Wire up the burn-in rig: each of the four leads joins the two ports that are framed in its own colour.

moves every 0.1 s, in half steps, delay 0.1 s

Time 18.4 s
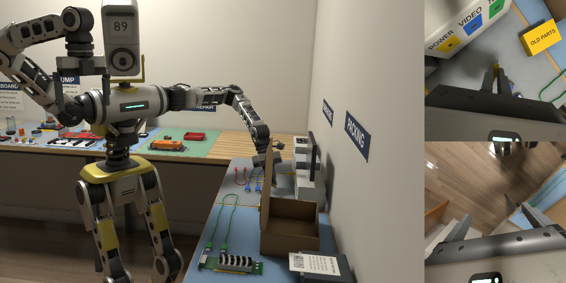C516 R412546492500600500576500565110e346509516 L556641597523590463415500447010e516564679

L526470516500438500500
L526476516500436500500
L526488516500438500500
L524500516500442500500
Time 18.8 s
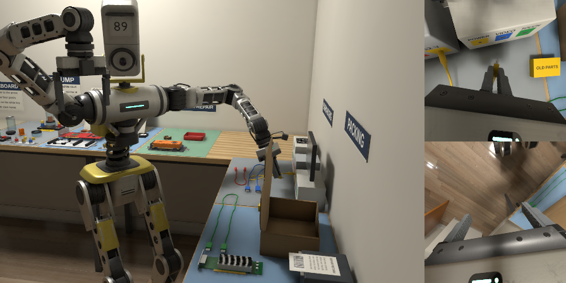C516 R412546492500600500576500565110e346509516 L561634601537590477448500414010e516564678

L520518514500454500500
L516530512500466500500
L508528506500482500500
L502518502
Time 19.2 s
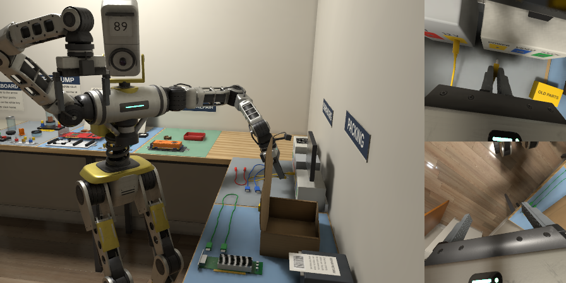C516 R412546492500600500576500565110e346509516 L566637604543590492482500402010e519564673

L500508500
hold
hold
hold
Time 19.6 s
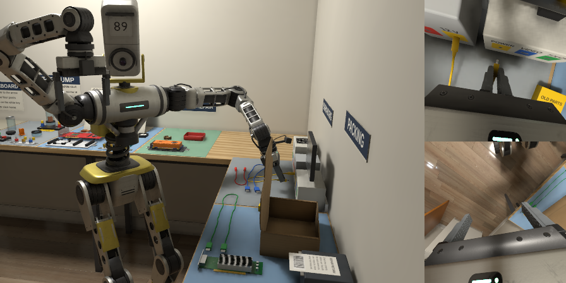C516 R412546492500600500576500565110e346509516 L566639604543590493484500401010e520565672

hold
L512500498500498500500
L524500494e510494484
L524500494
L522498496
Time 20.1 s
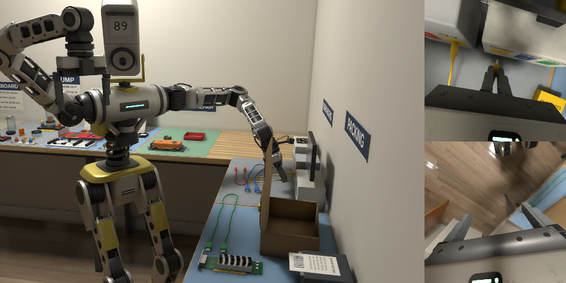C516 R412546492500600500576500565110e346509515 L570639603543590493485500401010e521564670

L518500498
L518500496
L520500496
L520500498500498498500
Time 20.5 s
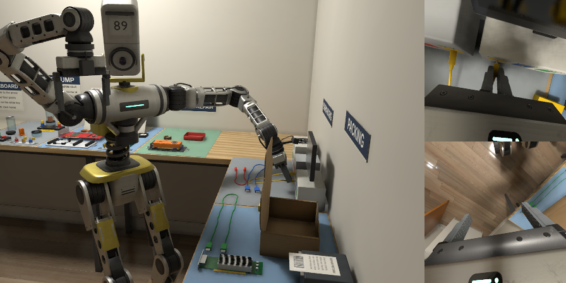C516 R412546492500600500576500565110e346509515 L573639603543590493485500401010e522564668

L524502498500500496500
L528502496500500494500
L522502498
L522502498
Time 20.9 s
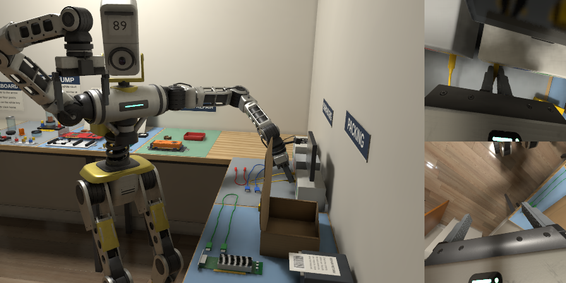C516 R411546492500600500576500565110e346509515 L575639602543590494485501401010e523564666

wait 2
L512502498498500496500
L502502500500500500516
hold
L500502500
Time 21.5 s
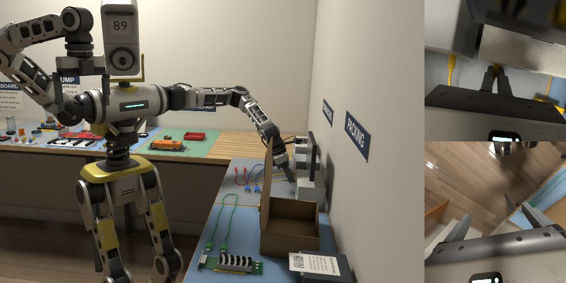C516 R412546492500600500576500565110e346509515 L575639602543590494485501401024e523564666

L498498500
L498496500
L498484500500498500500
L496470506500494500500
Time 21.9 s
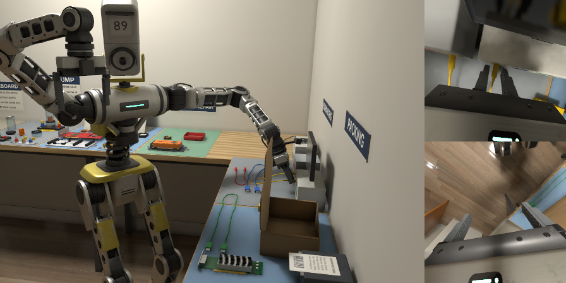C516 R412546492500600500576500565110e346509515 L575639602543590494485501401026e523564666

L478460526500478500500
L456458548500458500500
L442472566500442500500
L432492576500434500500
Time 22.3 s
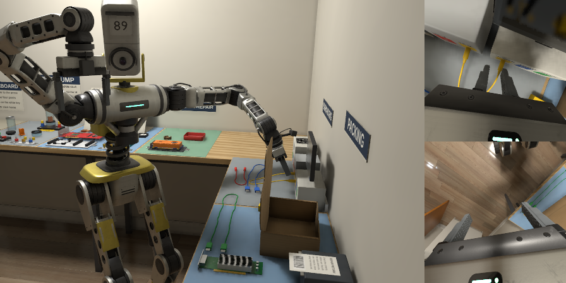C516 R412546492500600500576500565110e346509515 L570631608543590502502501400026e520563671

L426504580500430500500
L424506582500430500500
L424506582502430500500
L422506580502430500500e472506532
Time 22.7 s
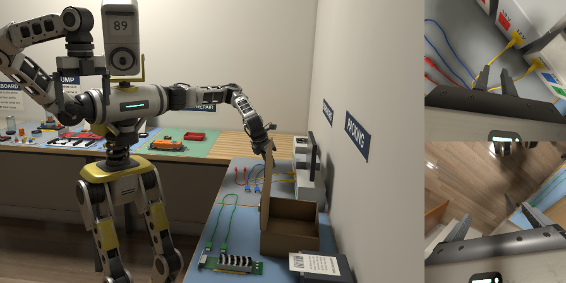C516 R412546492500600500576500565110e346509515 L555630625538590522551500414026e515563680

L422506578500428500500e466508536
Re502502502 L422506578500428502500e460508540
L422506578500430502500e454504540
L422508574502432500500e452504540
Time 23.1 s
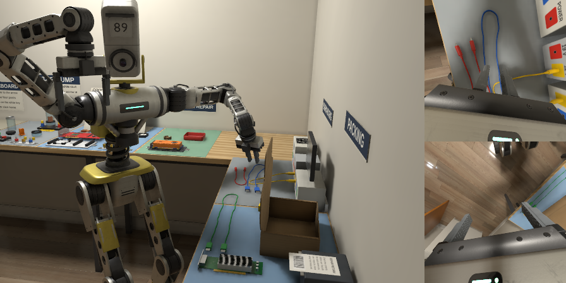C516 R412546492500600500576500565110e346510516 L538632642521590538588500452026e507564689

L432514564502440500500
L446520550500452502500
L466524530500472502500
L484522514500488500500
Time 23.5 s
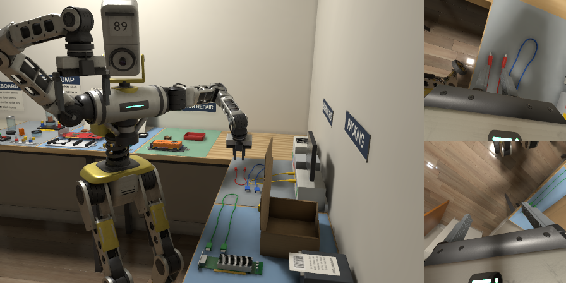C516 R412546492500600500576500565110e346509516 L523634656502590544600500495026e497564697

L496514504500496500500
hold
hold
hold
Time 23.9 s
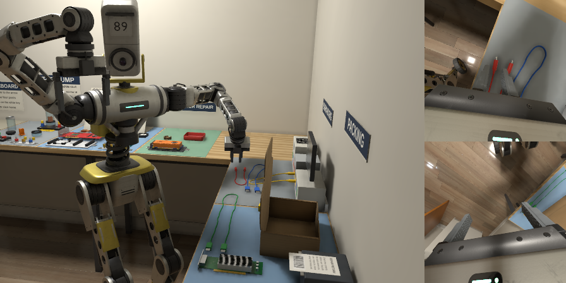C516 R412546492500600500576500565110e346509516 L521638658499590544600500501026e496564697

hold
L502508504
L502520510
L502534512500498500500
L502544512
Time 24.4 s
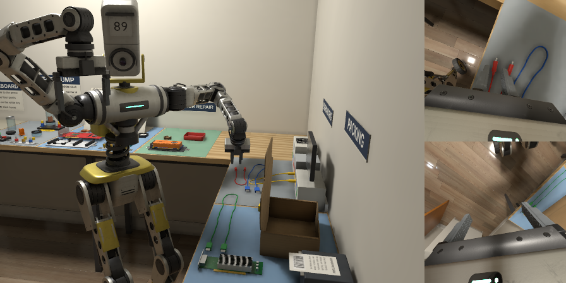C516 R412546492500600500576500565110e346509516 L521641660499590544600500501026e496564697

L500542510
L500534504
L500520500
L500508500
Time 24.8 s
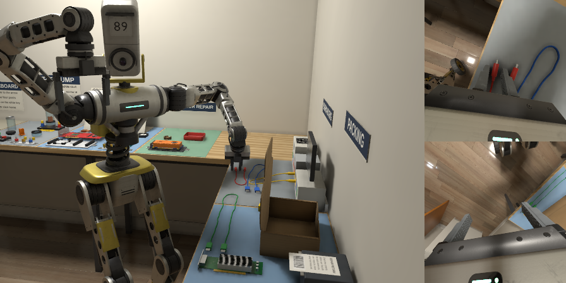C516 R412546492500600500576500565110e346509516 L522649661499590544600500502026e499563695

Le496506502
hold
L500504500500500500474
hold
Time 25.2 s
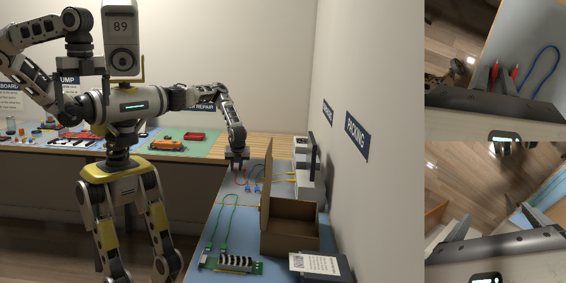C516 R412546492500600500576500565110e346509516 L522649661499590544600500502024e499564695

hold
hold
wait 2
L502488500500502500500
L508472502500508500500
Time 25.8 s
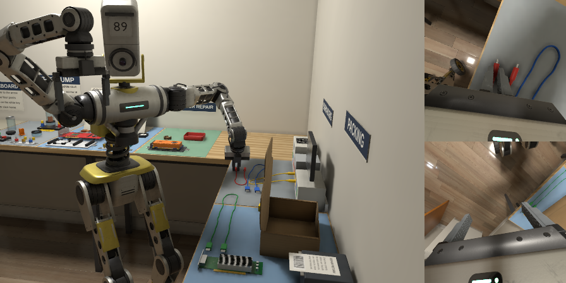C516 R412546492500600500576500565110e346509516 L522649661499590544600500501010e499564695

L526450502500526500500
L546440502500546500500
L562446502500560500500
L572460502500566500500e476498514
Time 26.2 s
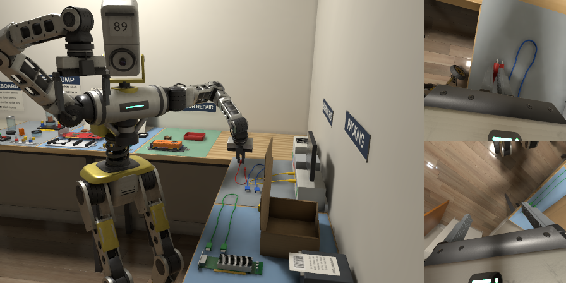C516 R412546492500600500576500565110e346509516 L529638661510590543597500476010e495563698

L576472500500570500500e480500512
L578482500500572498500e482496510
L578488500500572498500e484494508
L580492498500570500500e488496506
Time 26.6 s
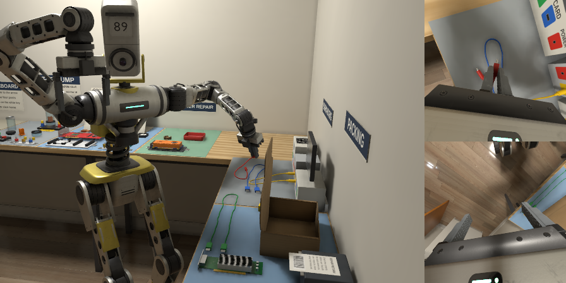C516 R412546492500600500576500565110e346509516 L546632662531590531572500430010e490562701

L580496498500570500500e494498504
L578500496500572500500
L576502496500572500500
L572504496500568498500
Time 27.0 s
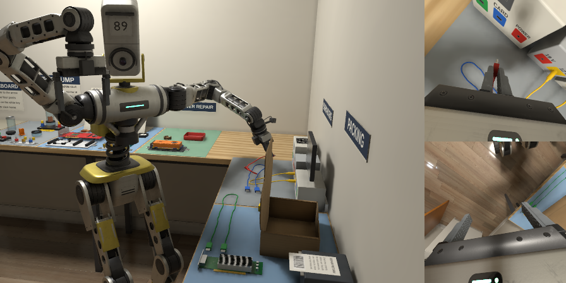C516 R412546492500600500576500565110e346509516 L563632661542590511526500403010e489562701

L558516496500558498500
L542528498500546500500
L522534498500528500500e518508492
L506530500e510508494
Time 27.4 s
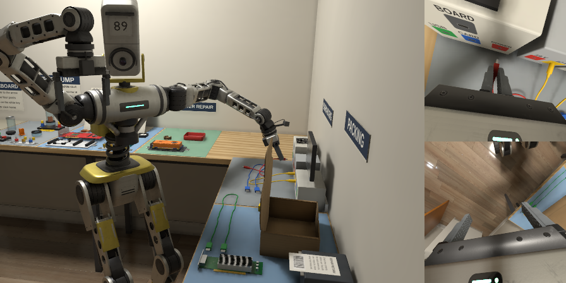C516 R412546492500600500576500565110e346509516 L575636660543590494486500401010e493561699

L500516500e506504500
hold
hold
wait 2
L510500498
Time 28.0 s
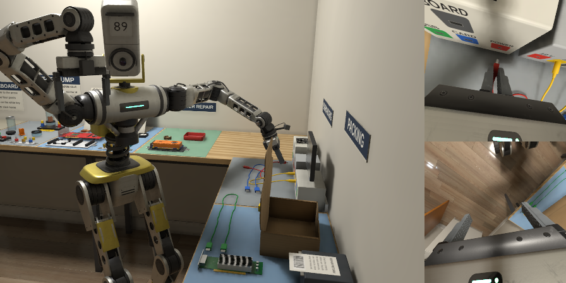C516 R412546492500600500576500565110e346509516 L575639660544590493484500401010e494562698

L520500498
L524500496
L520500496
L518498498
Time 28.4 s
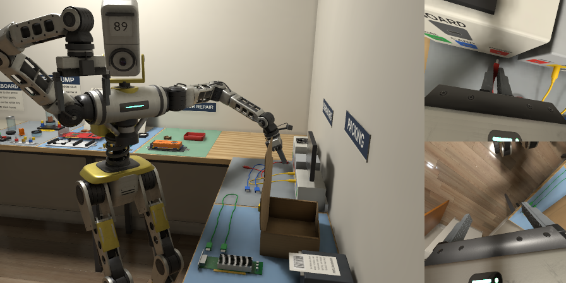C516 R412546492500600500576500565110e346509516 L579639660543590493485500401010e497562697

L520498498
L520500496
L520502496
L522504496500502496500
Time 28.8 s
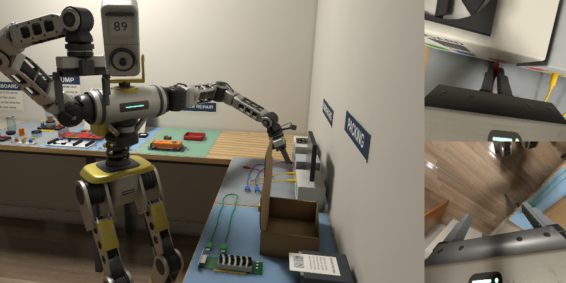C516 R412546492500600500576500565110e346509516 L582639659543590493485500401010e500562695

L524504496500502494500
L520502496
hold
L520502496498500494500
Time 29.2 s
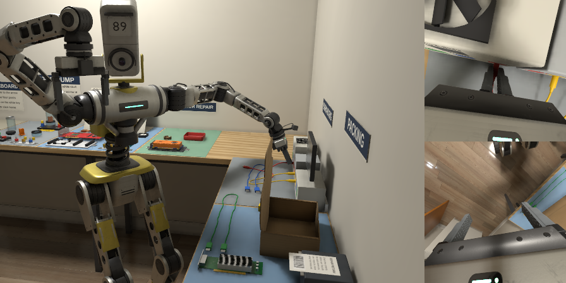C516 R411546492500600500576500565110e346509516 L584639659543590494484501401010e501563693

hold
L518502496
L510500498500500496500
L502500498500500500516
L500500498
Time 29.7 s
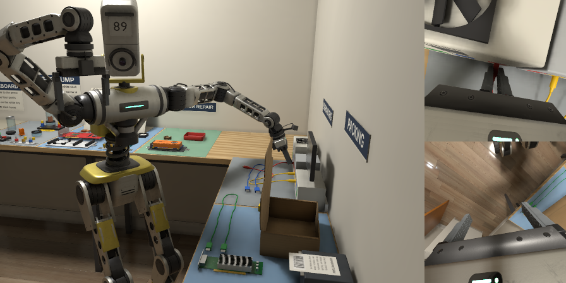C516 R412546492500600500576500565110e346509516 L584639659543590494484501401010e501563694

hold
hold
L500498502
L498486500
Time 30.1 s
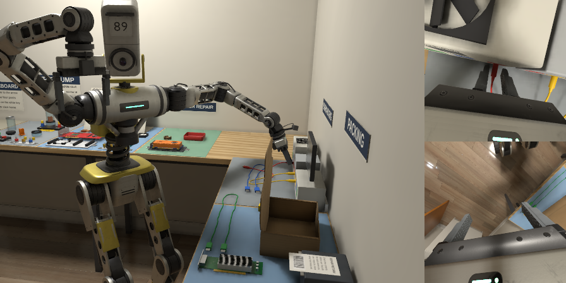C516 R412546492500600500576500565110e346509516 L584639659543590494484500401026e501562694

L496468496
L492442480
L484420462
L472412440e494502504
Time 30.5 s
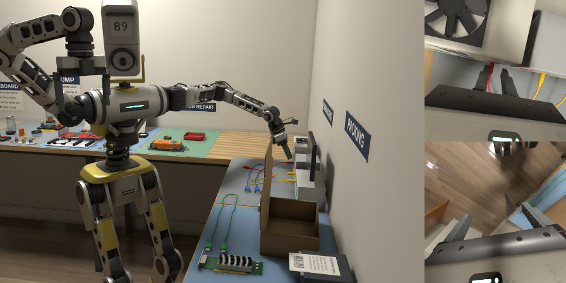C516 R412546492500600500576500565110e346509516 L582630656543590493484500401026e499562695

L464414424e504506498
L462416416e516504488
L460418414
L458418412
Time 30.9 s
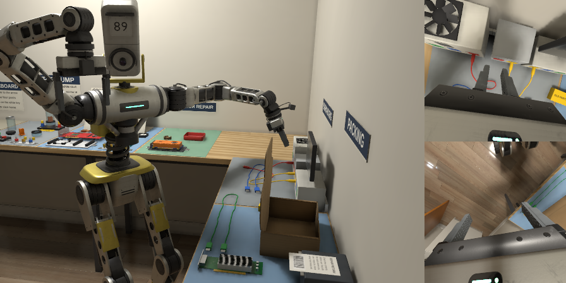C516 R412546492500600500576500565110e346509516 L574610639543590494484501401026e500562695

L458418412
L460420412
L460420412
L460418412
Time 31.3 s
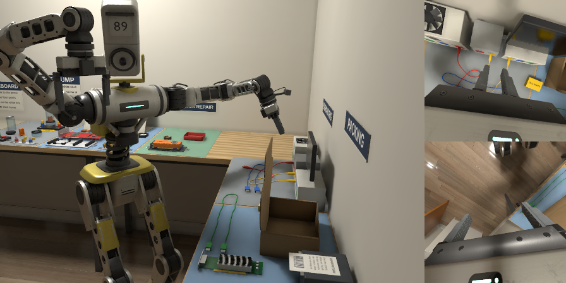C516 R412546492500600500576500565110e346509516 L565592620543590494484501401026e508561687

L460418414
L460420414
L460422416e546468408
L466432426e534464416
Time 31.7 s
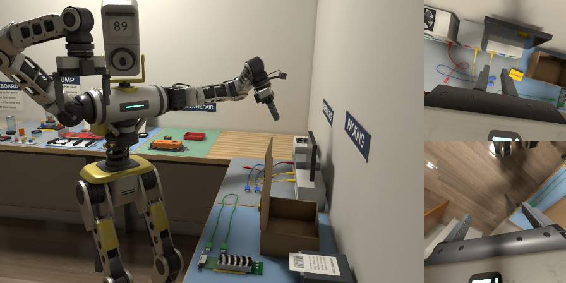C516 R412546492500600500576500565110e346509516 L556574601543590494484500401026e521558670

L472444440e520460434
L480462460e510468456
L488478476e504480476
L496490490e500488492
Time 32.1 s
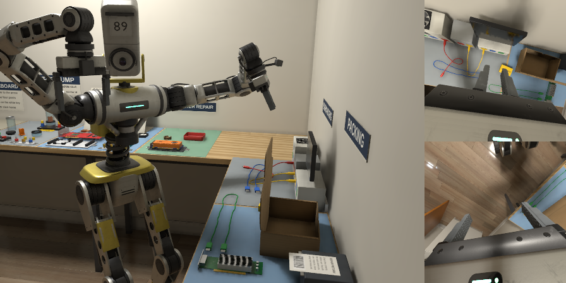C516 R412546492500600500576500565110e346509516 L550563589543590494484501401026e526550656

hold
hold
L500502500
hold
hold
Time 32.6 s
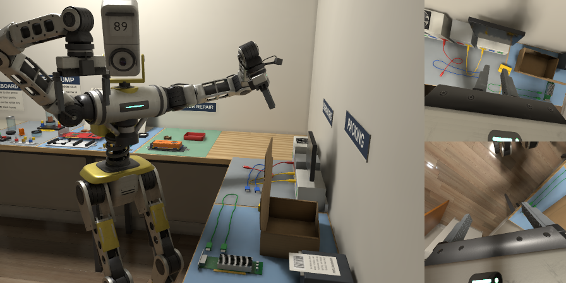C516 R412546492500600500576500565110e346509516 L550562588543590494484500401026e526548655

hold
B505500493
B513500480
L502500496502502500500 B523499466
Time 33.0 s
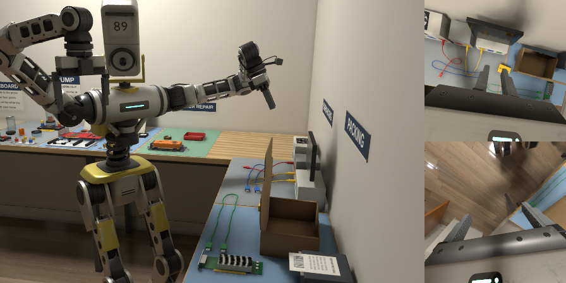C516 R411546491500600500577500564110e346509516 L550562586543590493483500401026e526548653

R500502496 L502502494 B532498454
L500500494 B540498443
B545498435
R500502498 B548497430
